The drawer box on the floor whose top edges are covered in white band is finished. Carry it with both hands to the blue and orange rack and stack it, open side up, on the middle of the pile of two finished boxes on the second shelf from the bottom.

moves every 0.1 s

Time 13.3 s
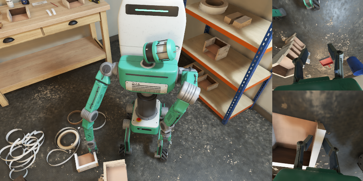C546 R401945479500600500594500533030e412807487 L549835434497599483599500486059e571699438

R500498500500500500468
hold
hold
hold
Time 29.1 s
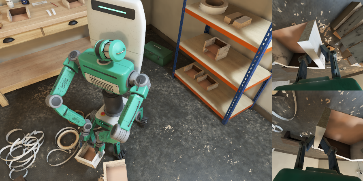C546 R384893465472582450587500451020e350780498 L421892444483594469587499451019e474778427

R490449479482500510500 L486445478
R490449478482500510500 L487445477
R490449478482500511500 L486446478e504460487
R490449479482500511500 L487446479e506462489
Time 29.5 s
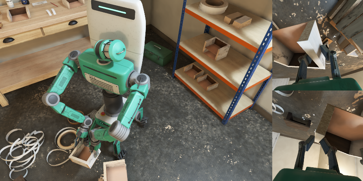C546 R379872457462563432587500451020e348771495 L416871435483594469587499451019e475760420

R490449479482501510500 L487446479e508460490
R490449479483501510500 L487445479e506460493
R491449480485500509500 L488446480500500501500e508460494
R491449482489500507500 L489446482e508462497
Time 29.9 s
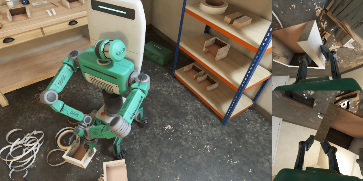C546 R375852449455540420587500451020e348762492 L412850427484594469587499451019e478743417

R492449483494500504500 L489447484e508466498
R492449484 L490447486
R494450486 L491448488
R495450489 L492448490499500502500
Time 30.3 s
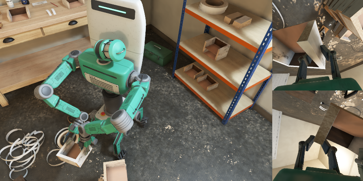C546 R372831442454535418587500451020e344746491 L408830420484594469587499451019e482728416

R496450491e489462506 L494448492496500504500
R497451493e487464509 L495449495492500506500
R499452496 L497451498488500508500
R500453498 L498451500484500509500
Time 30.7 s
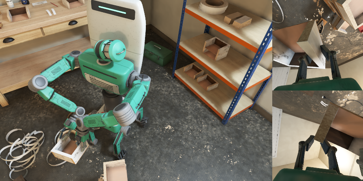C546 R370811439454534418587500451020e340730495 L407810418478589460587500451019e486715418

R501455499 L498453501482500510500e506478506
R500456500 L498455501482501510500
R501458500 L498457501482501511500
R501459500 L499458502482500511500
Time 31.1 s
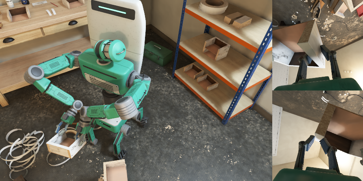C546 R370793439454534418587500451020e337715500 L407793418467573440587499451019e488705421

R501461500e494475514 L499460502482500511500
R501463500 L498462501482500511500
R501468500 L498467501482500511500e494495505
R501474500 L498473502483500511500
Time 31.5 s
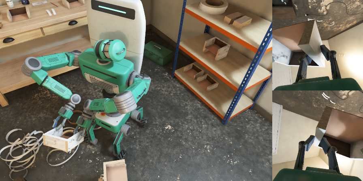C546 R370779439454534418587500451020e336704506 L407778418459551424587499451019e487699424

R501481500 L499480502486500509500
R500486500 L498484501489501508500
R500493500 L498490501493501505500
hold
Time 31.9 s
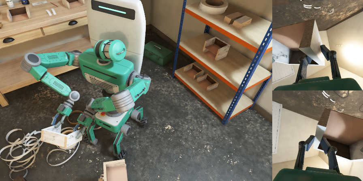C546 R370773440454534418587500451020e335700509 L407773419455535418587498451020e484699426

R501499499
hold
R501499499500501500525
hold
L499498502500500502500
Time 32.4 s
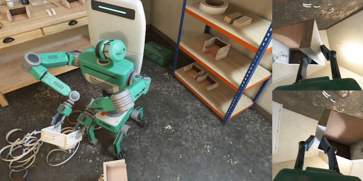C546 R370773439454534418587501451020e335700509 L407773418455535418587498451020e484699426

hold
hold
L500498500500500502500
hold
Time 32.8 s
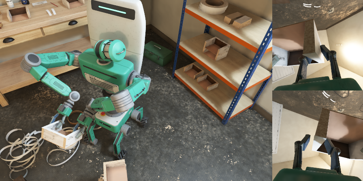C546 R370773439454534418587500451045e335700509 L407773419455535418587499451019e484699426

R500499501 L501497500500500503500
L500497501
hold
hold
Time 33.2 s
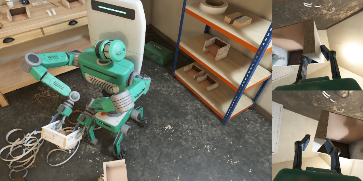C546 R370773439453534418587500451045e335700509 L407773419454534418587500451019e484699425

R500499500495499502500
R500500500490499504500
R500502499486498506500
R499503499484498507497
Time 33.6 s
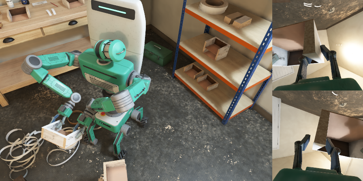C546 R370774439453522414588499452045e337703505 L407773419454534418587500451019e484699425

R499503499482498508500
R499503499482498508500
R499502498482498508500
R499502498483499508500
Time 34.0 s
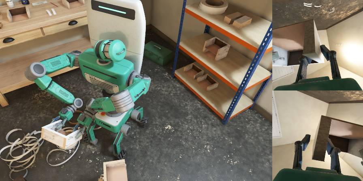C546 R369775438455495411589497455042e343711498 L407773419454534418587500451019e484699425

R499502499486499506500e509523487
R499501500490499504500
R499499500494500503500
hold
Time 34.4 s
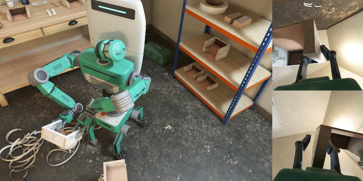C546 R369776437457478412590497457042e346718494 L407773419454534418587500451019e484699425

hold
R500499502500500500460
R500499501500500500460
R500499501500500500460
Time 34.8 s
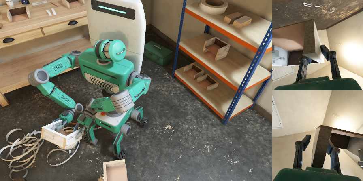C546 R369776437457477413590497457042e346718494 L407773419454534418587500451019e484699425

hold
R501498501500500499463
R500498501
R500498501500500500500
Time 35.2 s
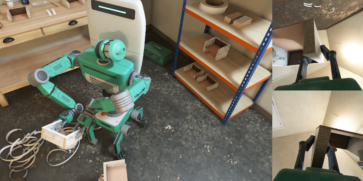C546 R369776437457478413590497457019e346718494 L407773419454534418587500451019e484699425

hold
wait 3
R500498502503500498500 L501497501
R501497503507501497500
R501495504511501495500 L501496501
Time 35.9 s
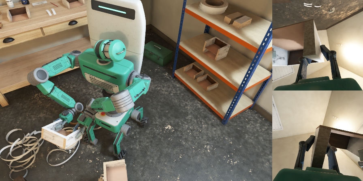C546 R369776437456483412590497456019e345716495 L407773419454535418587500451019e484699425

R502495504513502494500 L501495501
R502495504514502493500
R501495504514501493500 L501496502
R501495504514501493500
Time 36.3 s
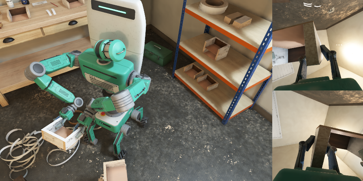C546 R370775438454504411589499454019e341709500 L407772419454534418587500451019e484698426

R501495504514501493500 L501497501
R502495503514502493500
R501495503513502493500
R501496502510501494500e489493512
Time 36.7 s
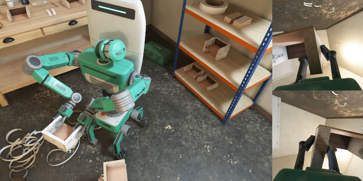C546 R371774439453527416587500451019e337702506 L407772419454534418587500451019e484698425

R500496502507501496500 L501498501499500501500
hold
R500498501501500499500
hold
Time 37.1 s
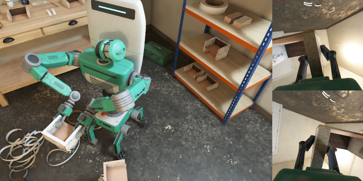C546 R371773440454534418587500451019e335700508 L407772419454534418587501451019e484698425

hold
R500497501
B499501504
B497504511
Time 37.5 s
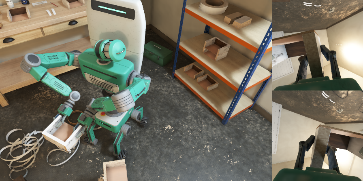C546 R372773439455534418588500452019e336700508 L408772419454534418588501452019e485698426

B494507520
B491510529
B488513537
B486516544
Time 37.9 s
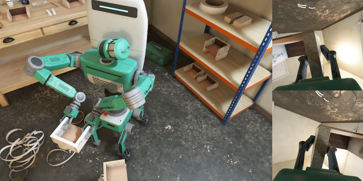C546 R387773434462534414592500460019e344700500 L425772417462534414591501460019e499698430

B483518551
B481520558
B479522565
B477524571
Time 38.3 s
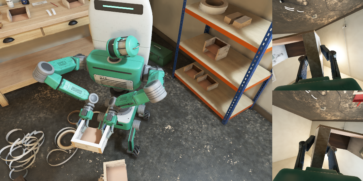C546 R418773427478534409597500476019e362700486 L458772417477534409597501476019e527698442

B475525575
B474526579
L501498501500500500500 B473527582
L500498501 B472528585
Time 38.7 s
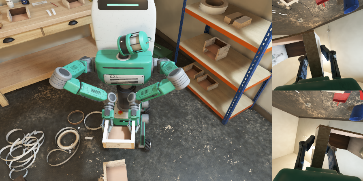C546 R459773427499535406600500499019e391700472 L501772426498534406600501499019e562698466

B472529586
B472529587
B471529588
B471529587
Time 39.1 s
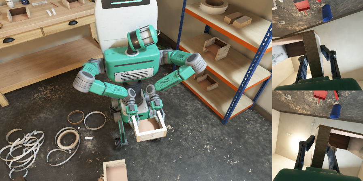C546 R504773438522535409597500524019e426700465 L545772448522534409597501524019e593698501

B472528585
B473527581
B475526578
L498498501500500500500 B476525574
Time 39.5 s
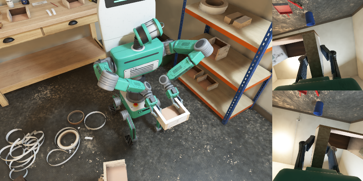C546 R541773458543535417589501546019e460700466 L579772477543534416589501546019e614698540

B478523569
B479521563
B482519557
L498498500501500500500 B484517550
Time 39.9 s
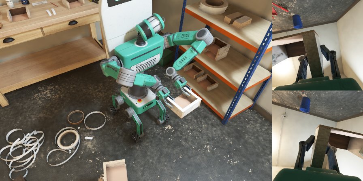C546 R566773478557535426579501561019e486700472 L599772503557534425580501561019e623698573

B487515542
B489512534
B492509526
B495506518
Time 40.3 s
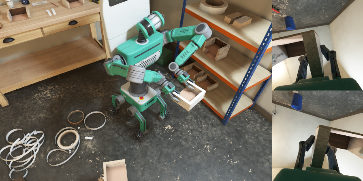C546 R577773491564535431573501568019e500700478 L608772519563534431574501568019e626698593

B497503510
hold
hold
hold
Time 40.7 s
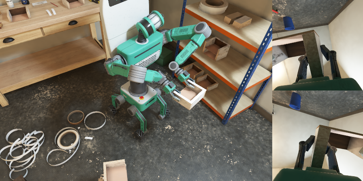C546 R578773492564535432573500569019e502700479 L609772520564535432573501569019e626698596

hold
hold
R499498501500500500500 L499498501500500501500 B500500501
B501500504
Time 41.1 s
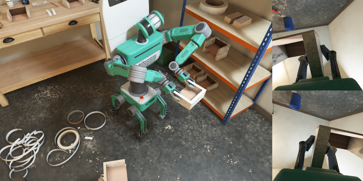C546 R578773492564536432572501569019e502700479 L609772521564535432573501569019e626698597

B503500511
B505500519
B506501527
B508501534
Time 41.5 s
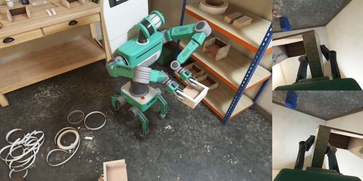C546 R586773495568536436568501573019e509700477 L615772526568535436568501573019e627698601

B510501541
B512501549
B513501555
L499497501 B514502561
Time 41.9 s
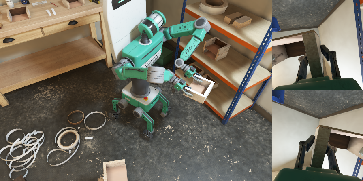C546 R604773505577536447557501582019e529700476 L628772539577535446557501582019e629698615

B515502566
B517502572
B518502576
B519503579
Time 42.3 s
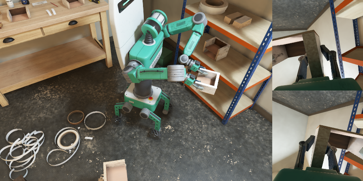C546 R627773523586536464538500592019e559700479 L644772562586535464539501592019e629698635

B519503582
B520503585
B520503588
B521503588
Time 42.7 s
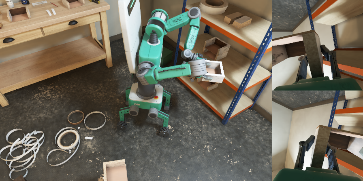C546 R649773550592536486515500599019e593700491 L656772592592535486515501599019e623698659

L499498501500500500500 B521503588
B521503588
B520503587
B520503585
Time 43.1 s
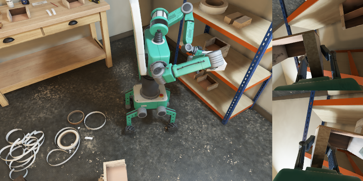C546 R664773583593536510490500599019e624700511 L660772625593536509490501599019e611698682

B519503583
B519503580
B518503575
B517502571
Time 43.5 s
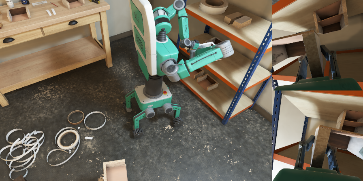C546 R670773615588536530467500595019e648700537 L657772654589536530468501595019e596698700

B515502566
B514502561
B513502554
B511501548
